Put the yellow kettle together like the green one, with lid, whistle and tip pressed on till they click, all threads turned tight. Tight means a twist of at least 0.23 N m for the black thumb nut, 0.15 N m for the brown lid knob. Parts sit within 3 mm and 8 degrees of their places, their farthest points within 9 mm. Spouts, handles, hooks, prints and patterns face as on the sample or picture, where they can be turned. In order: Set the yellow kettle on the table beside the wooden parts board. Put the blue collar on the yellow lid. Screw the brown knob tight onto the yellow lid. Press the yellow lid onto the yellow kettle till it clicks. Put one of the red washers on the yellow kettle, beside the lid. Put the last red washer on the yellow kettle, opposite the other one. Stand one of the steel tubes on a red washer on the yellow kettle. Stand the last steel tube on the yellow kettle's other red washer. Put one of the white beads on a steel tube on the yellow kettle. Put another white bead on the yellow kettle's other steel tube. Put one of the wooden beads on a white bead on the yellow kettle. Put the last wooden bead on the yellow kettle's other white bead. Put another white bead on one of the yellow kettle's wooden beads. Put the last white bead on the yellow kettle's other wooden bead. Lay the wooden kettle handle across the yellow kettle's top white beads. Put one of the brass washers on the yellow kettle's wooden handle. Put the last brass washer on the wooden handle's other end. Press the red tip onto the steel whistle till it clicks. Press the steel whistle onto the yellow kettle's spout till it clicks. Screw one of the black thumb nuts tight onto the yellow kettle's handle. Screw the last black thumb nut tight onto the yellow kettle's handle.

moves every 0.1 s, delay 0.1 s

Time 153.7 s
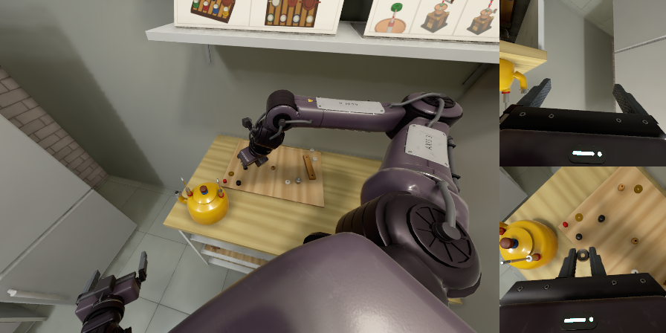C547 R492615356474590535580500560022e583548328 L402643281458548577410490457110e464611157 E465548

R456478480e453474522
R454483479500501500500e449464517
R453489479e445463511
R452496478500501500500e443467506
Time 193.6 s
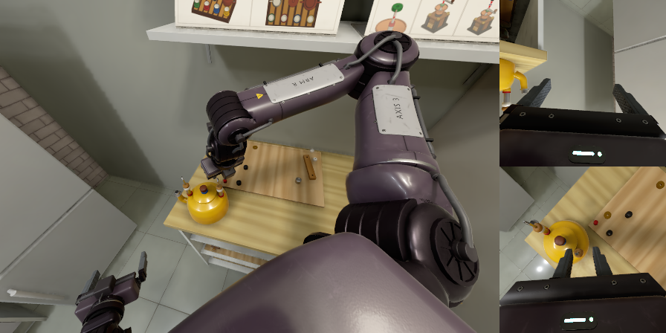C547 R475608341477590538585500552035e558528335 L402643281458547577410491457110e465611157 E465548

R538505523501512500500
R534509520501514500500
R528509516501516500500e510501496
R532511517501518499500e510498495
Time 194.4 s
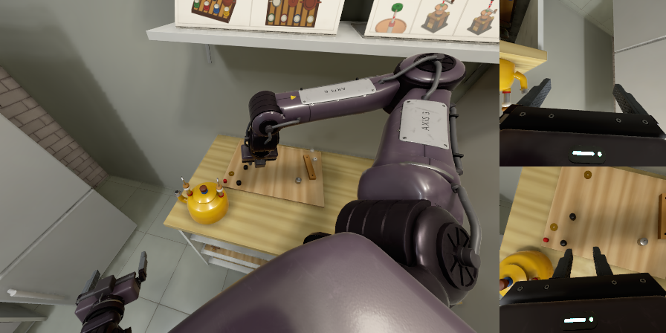C547 R507617360498589545600499506035e578534329 L402643281458548577410490457110e464611157 E465548

R542515523501519499500e519519493
R542516523501519499500e515516493
R541516523502518499500e513512493
R542515523502518499500e510509494
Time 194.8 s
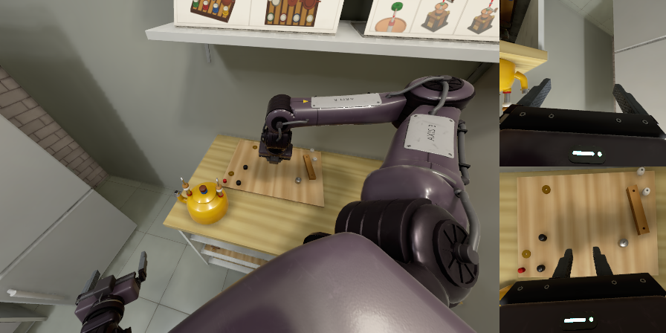C547 R528626372513588545597499474035e587543324 L402643281458548577410490457110e464611157 E465548

R542515522501518500500
R541515522501518500500
R542516522501518499500
R541515522501518499500e501510501
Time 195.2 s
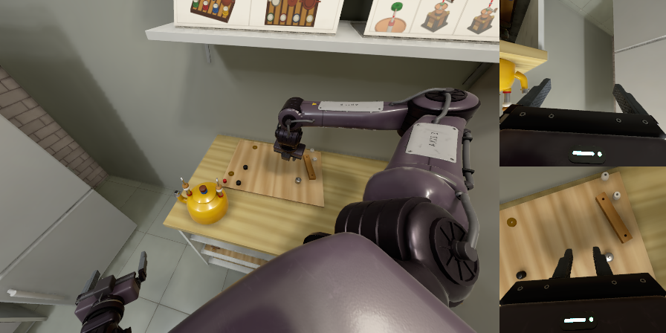C547 R545632382524588541588499452035e590546322 L402643281458547577410490457110e464611157 E465548

R541515522501518499500e499508501
R541515522501518500500e497506503
R541515522502518500500
R541515521502518499500
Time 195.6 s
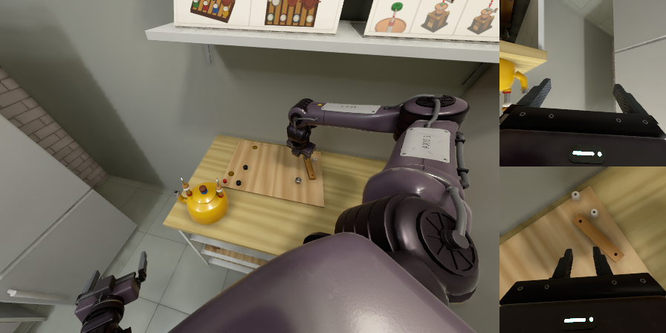C547 R564640392535588534571499429035e590549323 L402643280458548577410490457110e464611156 E465548

R540515521501517499500
R537513520501516500500
R533511517501515500500
R524508512501511500500
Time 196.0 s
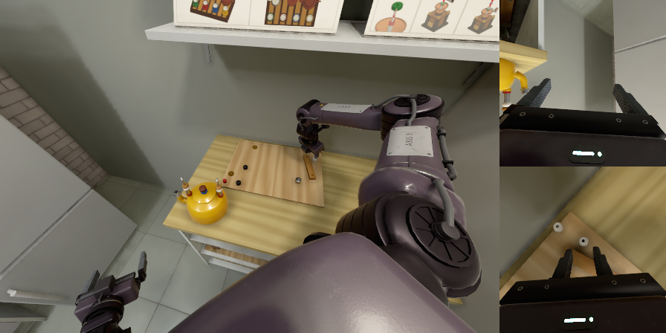C547 R583647402544587523548499412035e583552328 L402643280458548577410490457110e464611156 E465548

R514505507501506500500
R506501502501503500500
hold
R500498498
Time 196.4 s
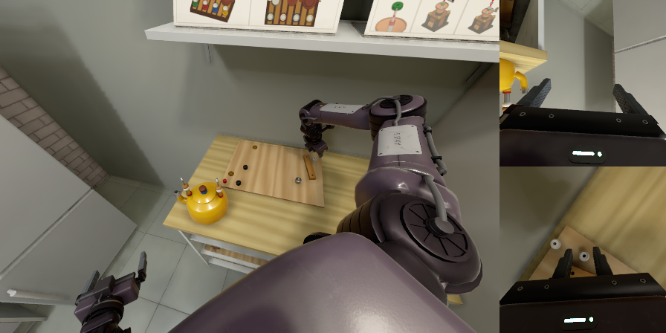C548 R587649404545587521542500409035e580553329 L402643280458548577410490457110e464611156 E465548

hold
hold
hold
R499506498500500499500
R499513498
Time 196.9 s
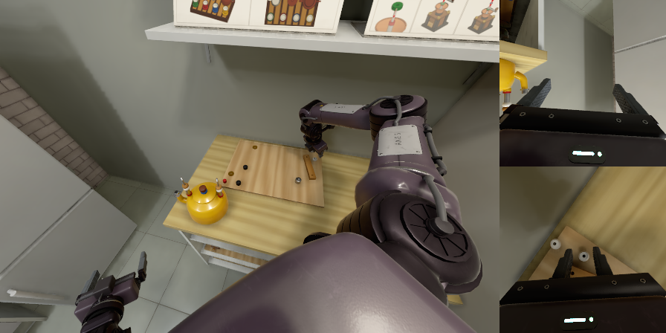C547 R587649404545587521542500409035e580553329 L402643280458548577410490457110e464611156 E465548

R499516499
R499515499
R500513498
R500510498
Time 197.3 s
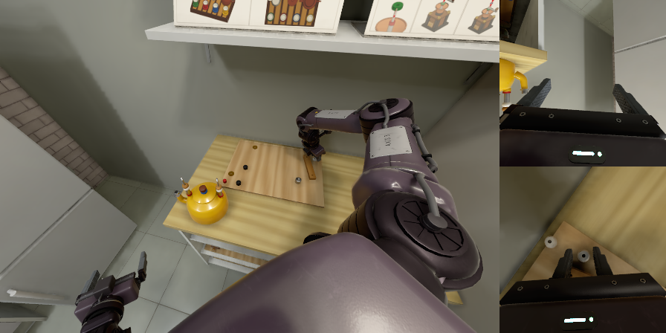C548 R587656404546586521542500409035e577556331 L402643280458548577410490457110e464611156 E465548

R500505498
hold
hold
R500498499500500500465
hold
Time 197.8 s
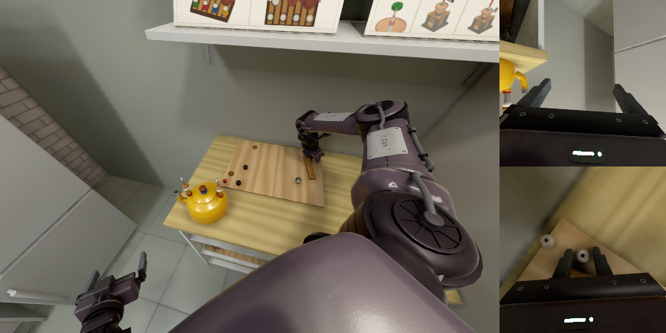C547 R587659404546586521542500409035e576557332 L402643280458548577410490457110e464611156 E465548

hold
R499499498
hold
hold
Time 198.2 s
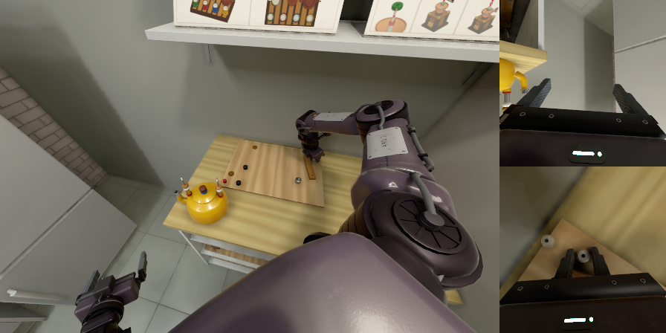C547 R587659404546586521542500409023e576557332 L402643280458548577410490457110e464611156 E465548

hold
hold
R500490499
R499479498500499500500
R492470496500497500500
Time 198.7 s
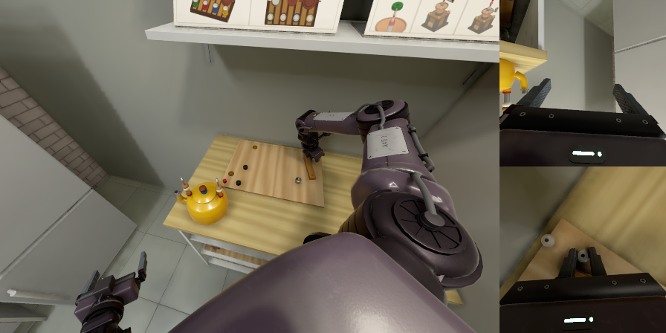C548 R586657404546586521542500409022e577556331 L402643280458548577410490457110e464611156 E465548

R482467494500495500500
R467471490500490500500
R455478487500485500500
R450482486500483500500
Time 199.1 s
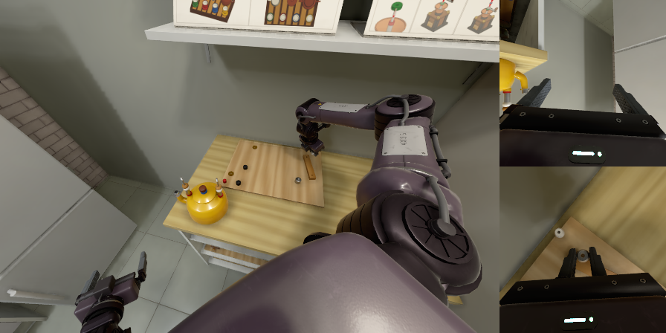C547 R578645402543587525550500414022e582552328 L401643280458547577410490457110e464611156 E465548

R448483486500484500500
R449483486500484500500
R449482485500483500500
R449482484500484500500
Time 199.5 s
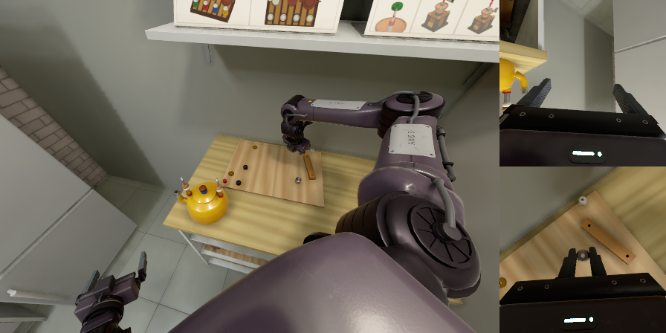C547 R556637397536586536571500429022e583550328 L402643280458548577410490457110e464611156 E465548

R449482482500484500500e486491508
R450483479499483500500e485490508
R452482477499483500500e486491507
R453482475500483500500e486488506
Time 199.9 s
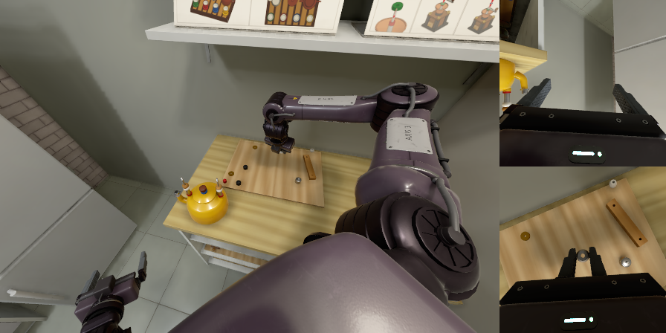C547 R531629388524586544588500453022e577545331 L402643280458548577410490457110e464611156 E465548

R454482473500483500500e483483506
R454482472500483500500e478478506
R454482472500484500500e478477505
R454482471500484501500e475475503
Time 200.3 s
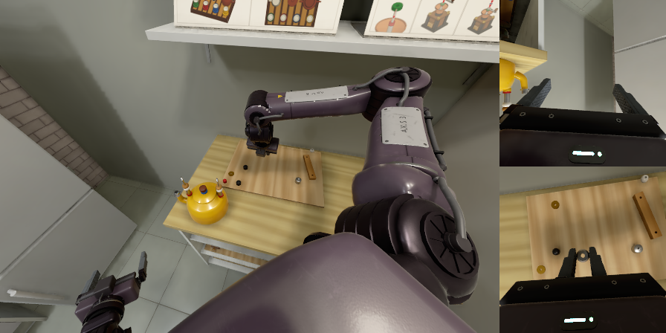C547 R510621377512586549597500477022e568537334 L402643280458548577410490457110e464611156 E465548

R454482471499483500500e473478503
R454481471499483500500e471477501
R454482472500484500500e470476499
R455483472500483500500e472483499
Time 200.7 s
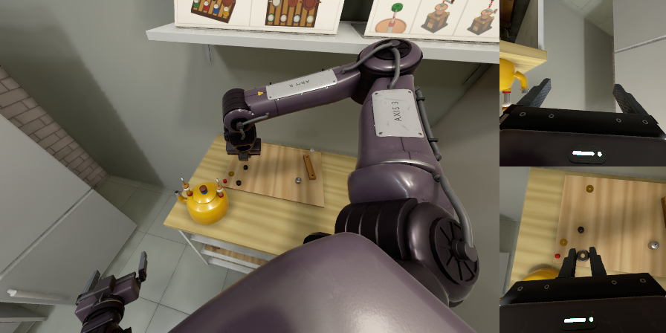C547 R492615366501587550600499499022e560529334 L402643280458548577410490457110e464611157 E465548

R456485472500482500500e475489499
R456489472500484501500e473491499
R455493472500485501500e469493499
R454497471500484500500e466496499
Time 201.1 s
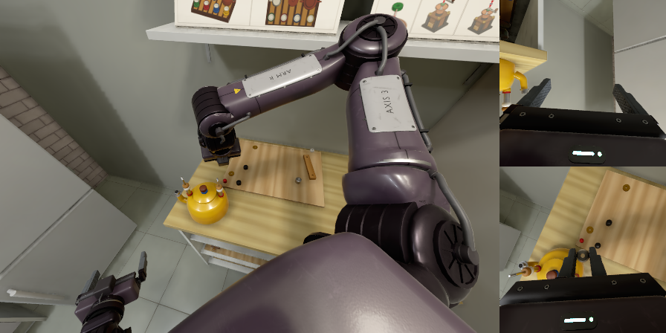C547 R470608353487586549596500527022e543521334 L402643281458548577410490457110e464611157 E465548

R453501470500483500500e466498498
R455502471500484501500e468500497
R459502473500485501500e471501496
R471501481500489500500
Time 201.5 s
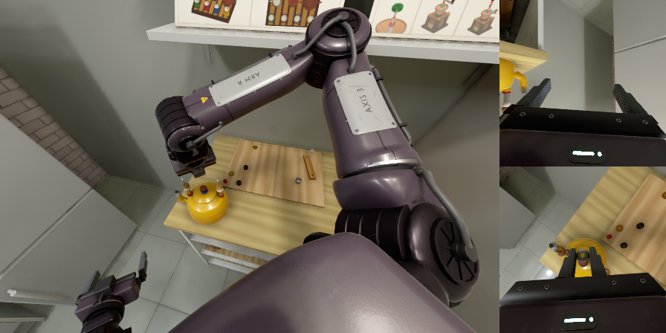C547 R452609342477586544588499547022e532521333 L402643281458548577410490457110e465611157 E465548

R484501488500493500500
R493500494
hold
hold
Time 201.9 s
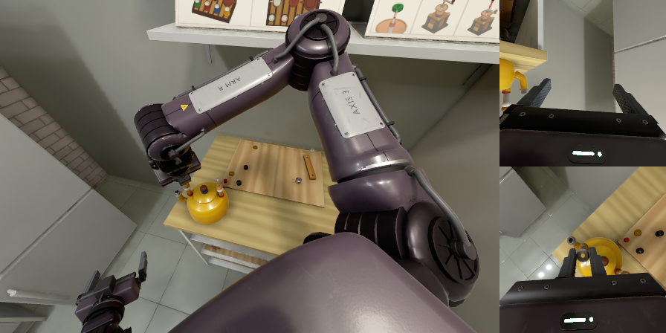C547 R442609336472586541582499558022e526521332 L402643281458548577410491457110e465611157 E465548

hold
hold
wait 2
R502499500
hold
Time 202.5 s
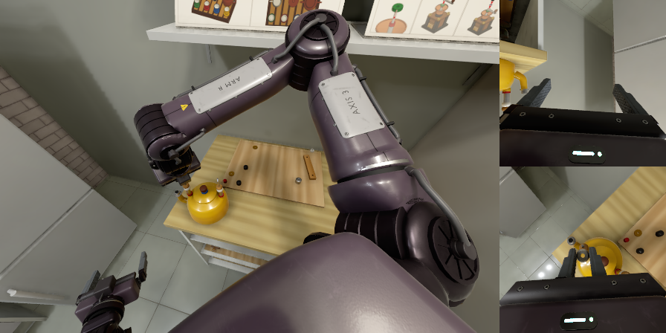C547 R442609336472586541582499557022e526521332 L402643280458548577410490457110e465611157 E465548

hold
hold
R498500504
R495501508
R494502508
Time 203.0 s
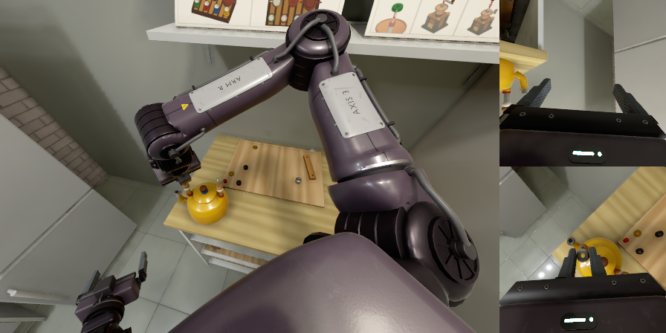C547 R442609338472586542582499557022e525522332 L402643281458547577410490457110e465611157 E465548

R495502506499500501500
R497502504
R500503501
R501503500
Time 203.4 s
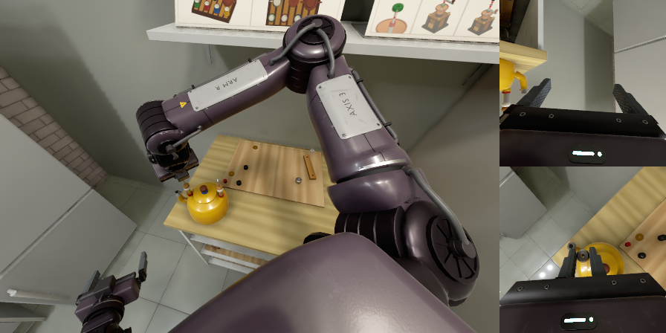C547 R440610340471587541582500557022e525523332 L402643280458548577410490457110e465611157 E465548

R501503499
R501503499
R501504499
hold
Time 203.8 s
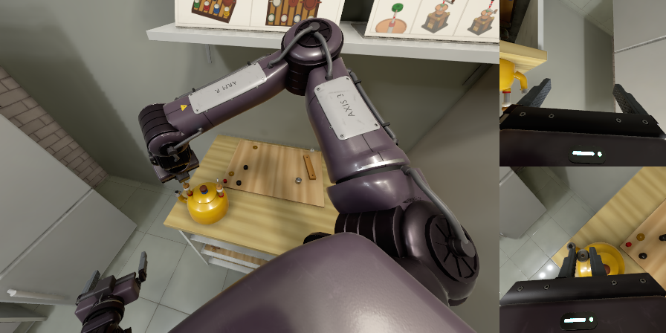C547 R440612341471587541582500557022e525524333 L402643280458548577410490457110e465611157 E465548

hold
hold
R501505499
R501511499
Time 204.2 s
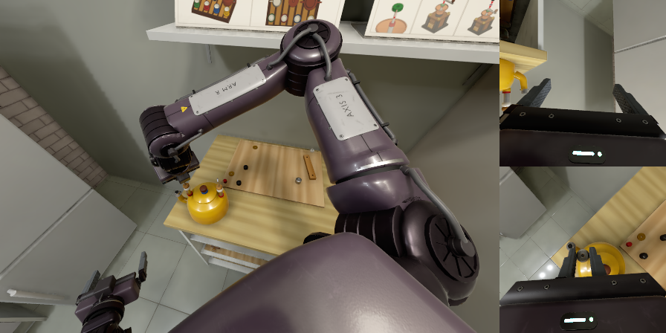C547 R440613341471587541582500557022e525524333 L402643280458548577410490457110e465611157 E465548

R501517500
R501519500
R501516499
R501510499500500500510
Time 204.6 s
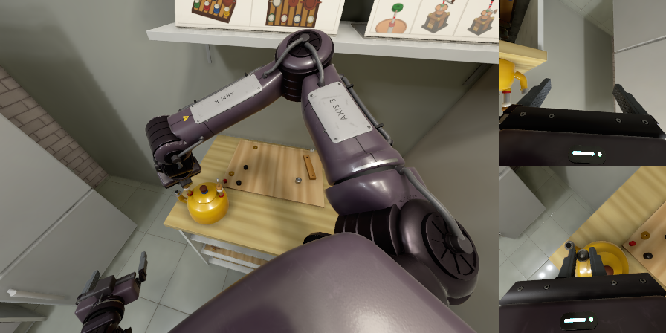C547 R440620341471587541582500557022e523528334 L402643280458548577410491457110e465611157 E465548

hold
hold
R501499499
hold
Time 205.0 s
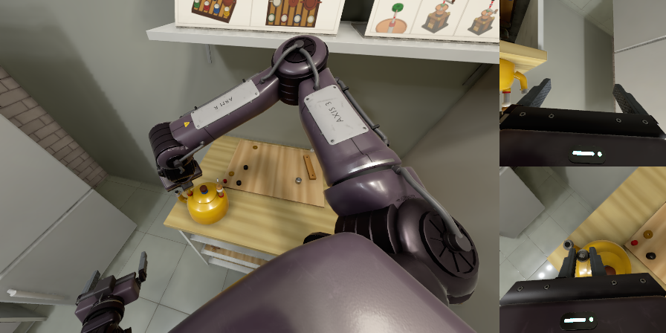C547 R440623341471587541582500557023e522529334 L402643280458548577410490457110e465611156 E465548

hold
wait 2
R501490499e500493497
R502480500500500500503
R505467501
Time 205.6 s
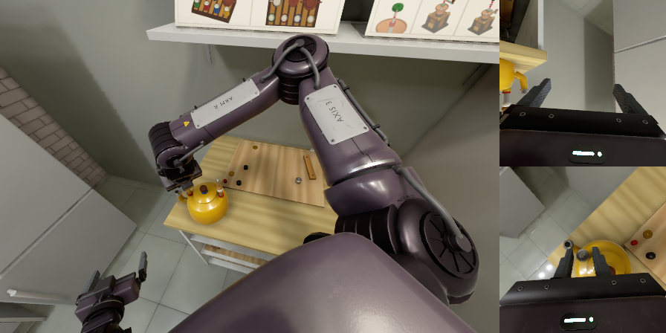C547 R440621341471587541582500557032e523528334 L402643280458548577410490457110e465611156 E465548

R512460505
R527471514501503500500
R542489523501505500500e541496504
R548499527501505501500e547503505
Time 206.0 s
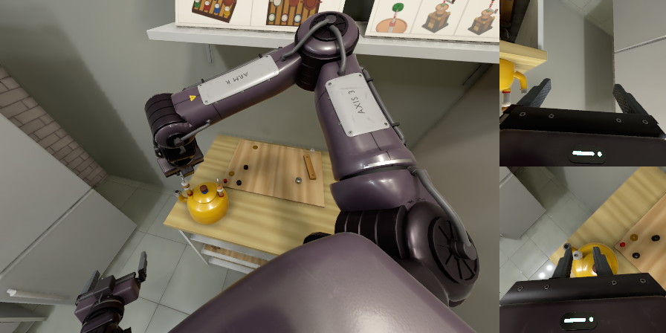C547 R446607344472586542583500556035e532522333 L402643281458547578410491457110e465611157 E465548

R549502527501504501500e549507503
R548507526500505500500
R547509526501505500500
R546512525501505500500
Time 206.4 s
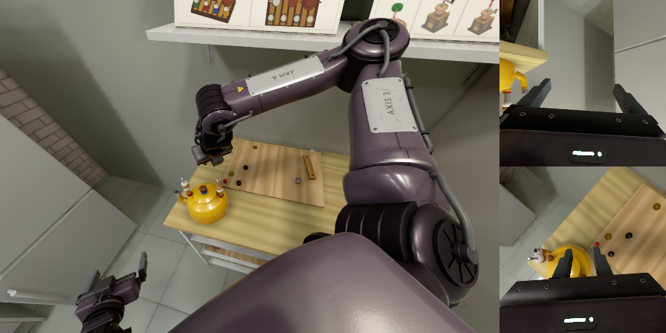C547 R466609356474586544587500550035e553525334 L402643280458548577410490457110e464611156 E465548

R546514524501505500500
R546515525501505500500e543527491
R545515525501505500500e543533488
R546515525501505500500e538530485
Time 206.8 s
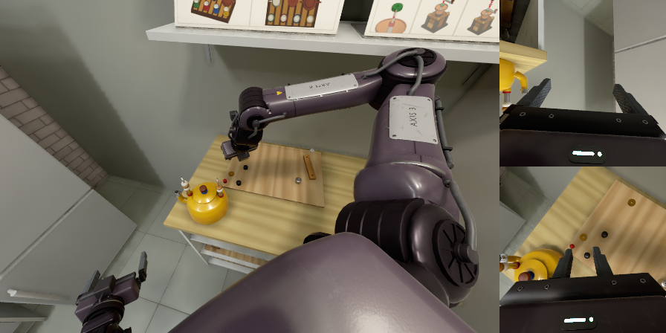C547 R487615367477585547590500543035e574535331 L402643280458548577410490457110e464611157 E465548

R546515525501505500500
R545514525501505500500
R544514524501505500500
R545515524501505500500
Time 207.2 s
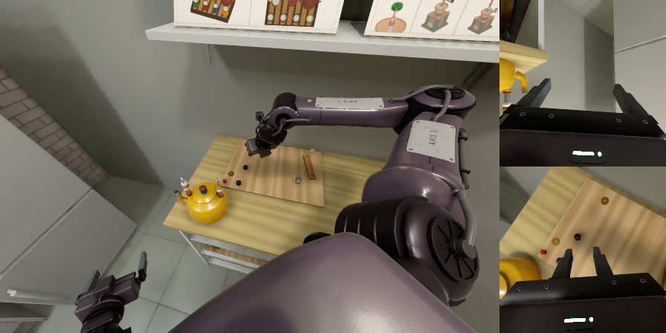C547 R507622379481585550593500536035e590546323 L402643280458548577410490457110e464611156 E465548

R545515525501505500500
R545514524501504500500
R545514524502504500500
R545514524502505500500
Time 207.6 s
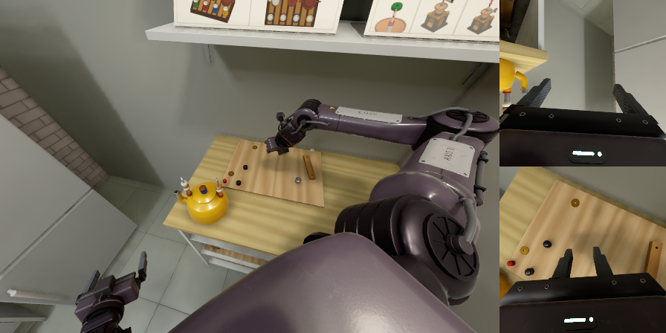C547 R530630391485584552596500529035e601554312 L402643281458548577410490457110e464611157 E465548

R545514524501505501500
R545514525501505501500
R545514525501505500500
R545514524501505500500
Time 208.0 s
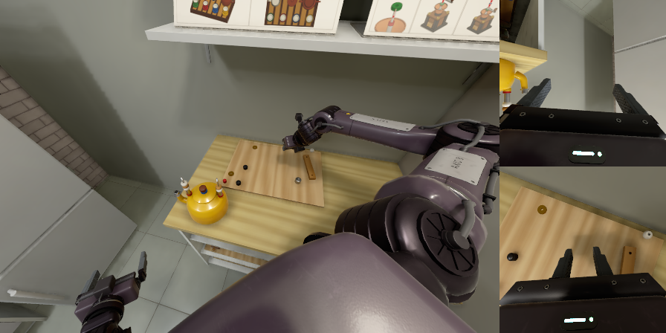C547 R548636401487583554597500523035e603556309 L401643281458548577410490457110e464611157 E465548

R545514524501505500500
R545514524501505500500
R544513524501504500500
R542513522501504500500
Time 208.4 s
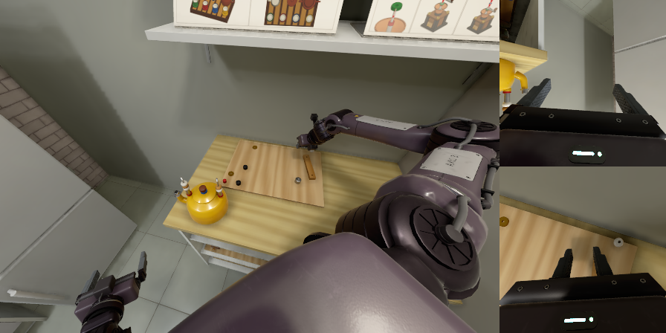C547 R568643412491583555599500515035e601555310 L401643281458548577410490457110e464611157 E465548

R537512520501504500500
R527507514501503500500
R516503508501502500500
R507501502
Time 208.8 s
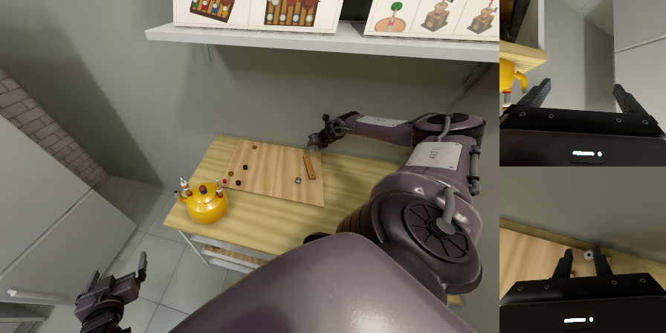C548 R585648422494582556599501510035e596555316 L401643280458548577410490457110e464611156 E465548

R502499499
hold
hold
hold
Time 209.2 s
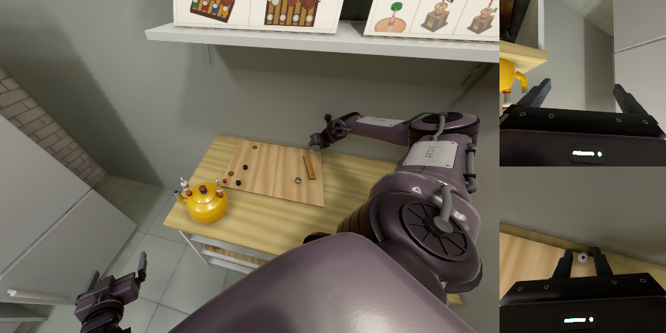C547 R586649422494582557600500509035e596555316 L401643280458548577410490457110e464611156 E465548

hold
R499499498
R498498497
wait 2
R500499498
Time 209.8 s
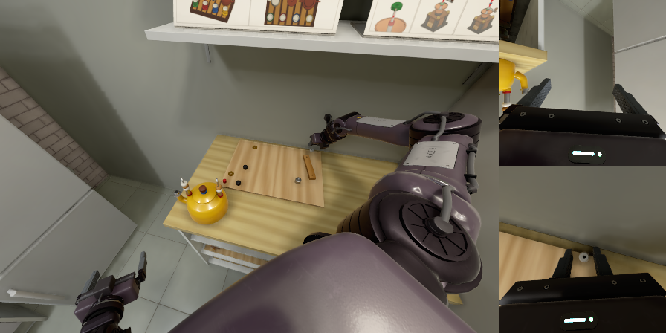C547 R585649422494582557600500509035e597555316 L401643280458548577410490457110e464611156 E465548

hold
R500502498
R500509499
R500514499
R500515499
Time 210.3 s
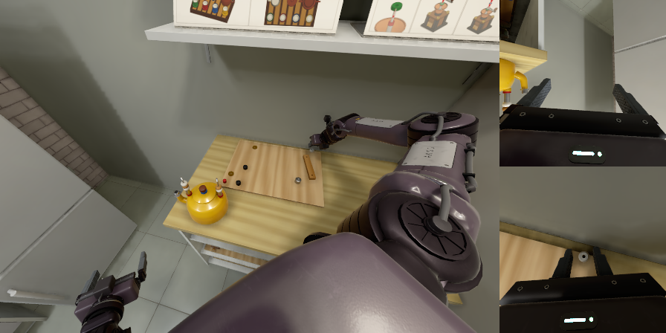C547 R586652422494582557600500509035e595556318 L401643280458548577410490457110e464611157 E465548

R500514498
R500512498e494508504
R499508498
hold
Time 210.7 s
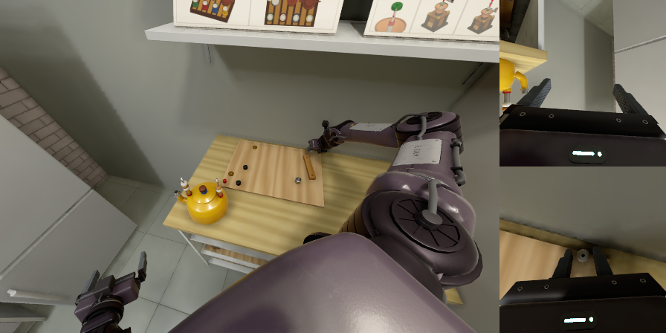C547 R586658422494582557600500509035e593558319 L401643280458548577410490457110e464611156 E465548

hold
R500499499500500499465
hold
hold
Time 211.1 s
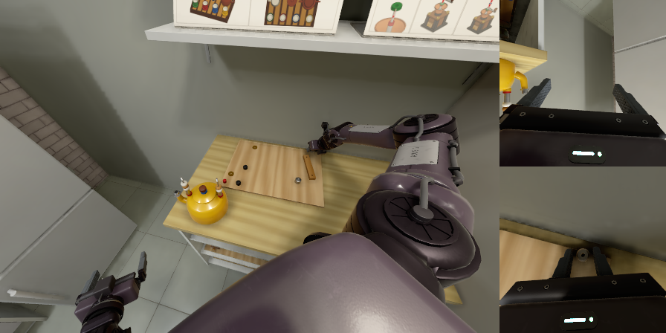C547 R586659422495582557600500509035e593558320 L401643280458548577410490457110e464611156 E465548

hold
hold
hold
hold
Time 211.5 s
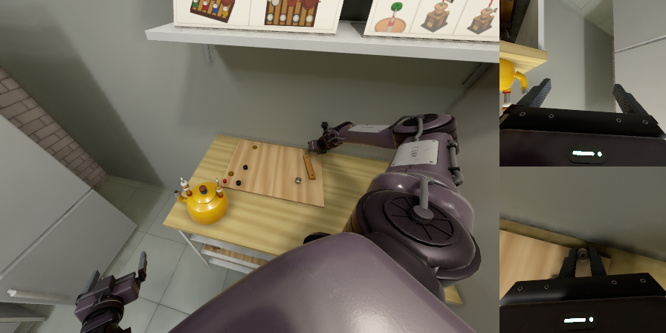C547 R586659422495582557600500509022e593558320 L401643280458548577410490457110e464611156 E465548

hold
R500490499
R498480497
R491470492
R482464485501498501500
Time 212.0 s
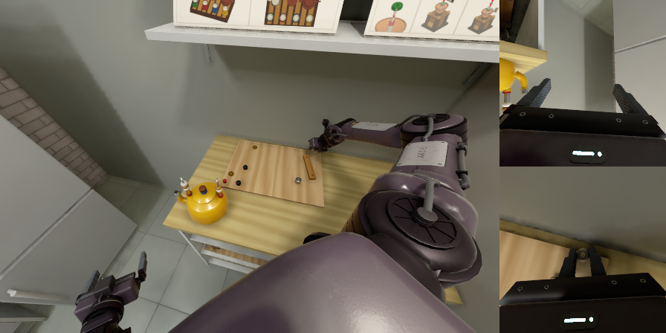C548 R585654421495582557600499509022e595557318 L401643280458548577410490457110e464611156 E465548

R472469477500496500500
R464478470500495500500
R459483468500494500500
R459484468500494500500
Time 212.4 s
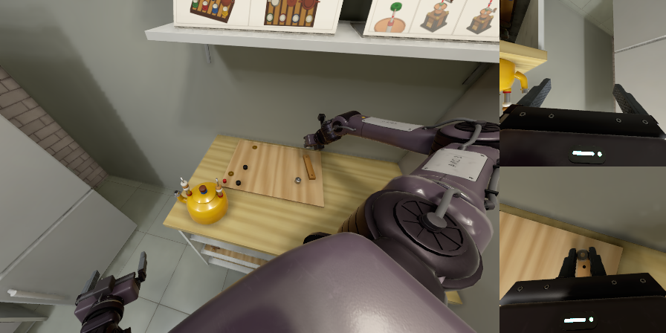C547 R572642411492582557599500515022e603555308 L401643280458547577410490457110e464611157 E465548

R459484468500495500500
R460484467499495500500
R460484466499494501500e504502491
R460484467500494501500e502503494
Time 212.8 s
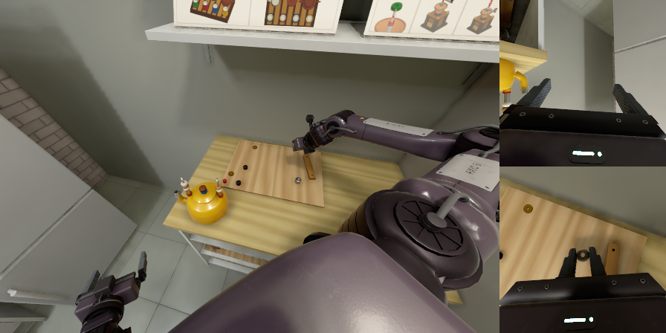C547 R554635397487582556597499523022e607555302 L401643281458548577410490457110e464611157 E465548

R460484468500495500500e501502499
R460484467500495500500
R459483468500495500500
R459484467500494500500
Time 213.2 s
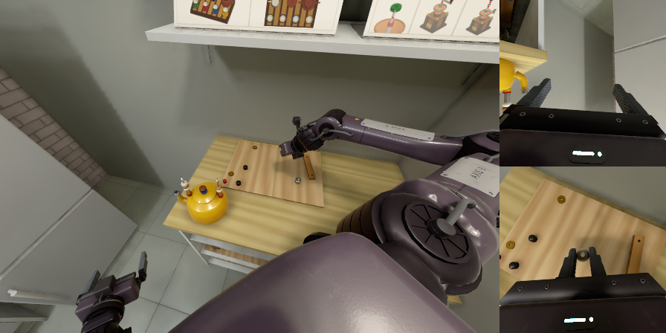C547 R536628383482582555595500531022e607556301 L401643281458548577410490457110e464611157 E465548

R460484467500494500500
R460483467499495500500
R460483468499495500500
R459484468500494500500
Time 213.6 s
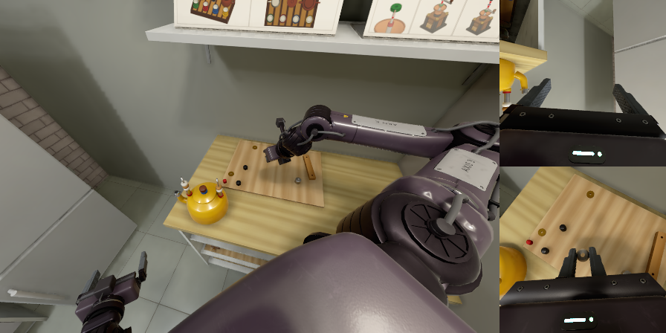C547 R518621370478582553592500539022e604555307 L401643281458547577410490457110e464611157 E465548

R460484467500494500500
R460483467500495500500
R460483467500495500500e463487535
R460484467500495500500e458483533
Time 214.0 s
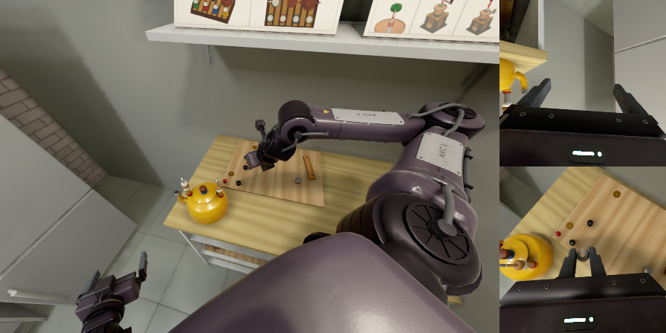C547 R498613354473582551588500548022e590550323 L402643281458548577410490457110e464611157 E465548

R459486467500494500500e454481530
R459489466500493500500e448476526
R461493467500494500500e447467519
R465497471500496500500e448464512
